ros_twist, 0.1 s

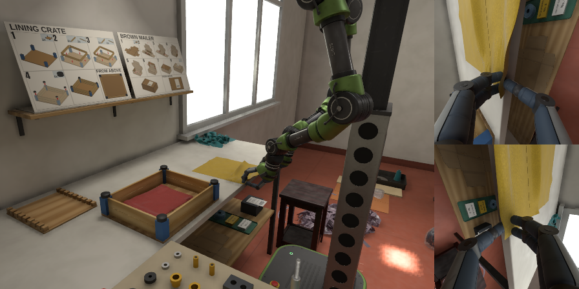R 315 -31 4, 76 0 -64, 64 0 76, 7, tips 0 -10 146, 12 15 147, -12 15 147. L 315 174 4, 77 0 -64, -64 0 -77, 0, tips 0 3 141, 12 -13 144, -12 -13 144. Base. Camera -158 1223 553, 49 -81 -31, -85 -52 2

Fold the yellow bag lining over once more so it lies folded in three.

right_twist: {linear: {x: 0.000, y: 0.000, z: 0.000}, angular: {x: 0.00, y: 0.00, z: 0.00}}
right_gripper: {position: 0.000}
right_thumb: {thumb_x: 0.000, thumb_y: 0.014, thumb_z: 0.000}
right_index: {index_x: 0.000, index_y: -0.015, index_z: 0.000}
right_middle: {middle_x: 0.000, middle_y: -0.011, middle_z: 0.000}
left_twist: {linear: {x: 0.001, y: 0.001, z: 0.009}, angular: {x: 0.00, y: 0.00, z: 0.00}}
left_gripper: {position: 0.000}
left_thumb: {thumb_x: 0.000, thumb_y: -0.010, thumb_z: -0.006}
left_index: {index_x: 0.000, index_y: 0.014, index_z: -0.003}
left_middle: {middle_x: 0.000, middle_y: 0.014, middle_z: -0.002}
cmd_vel: {linear: {x: 0.000, y: 0.000}, angular: {z: 0.00}}
